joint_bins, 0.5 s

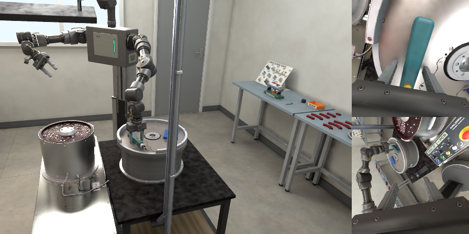R joints 82 39 -70 92 -68 29 141, 541 -118 1248, -14 76 -64, 11 -63 -77, 60. L joints 74 39 -114 42 -58 15 157, 572 528 931, 0 0 -100, -84 54 0, 60. Torso joints 937. Base. Camera 1816 1269 1711, -85 -34 -39, -39 92 6

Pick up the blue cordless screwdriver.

128 128 128 128 128 128 128 139 128 128 128 128 128 128 128 0 128 128 128 128
